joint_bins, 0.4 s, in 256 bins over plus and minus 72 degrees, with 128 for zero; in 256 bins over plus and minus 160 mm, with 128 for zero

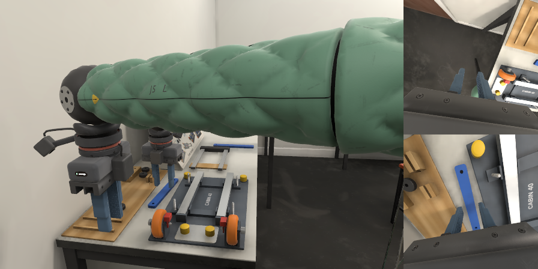R joints 89 8 -96 66 -89 82 -26, 917 127 837, 0 1 -100, -99 10 0, 36. L joints 104 55 -107 82 98 -85 -155, 884 486 951, 0 0 -100, 0 -100 0, 29. Torso joints 582. Base. Camera 645 860 1218, 19 -94 -29, -98 -19 -3

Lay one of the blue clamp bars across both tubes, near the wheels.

128 128 128 128 128 128 128 84 128 128 128 128 128 128 128 67 128 128 128 128
